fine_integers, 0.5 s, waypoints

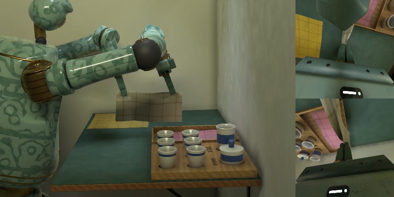R 582 -81 172, 31 -11 -94, 30 95 -1, 2. L 413 -26 172, 25 -8 -96, -32 -95 0, 2. Base. Camera 50 -1495 467, 29 93 -21, 95 -30 -4
58209,-8052,17230,4303,27751,-834,205,41331,-2595,17221,30313,-4951,4114,200,0,0,0

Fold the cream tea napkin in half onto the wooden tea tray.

58128,-8024,17290,4302,27720,-846,0,41246,-2566,17266,30306,-4954,4129,50,2174,-540,4
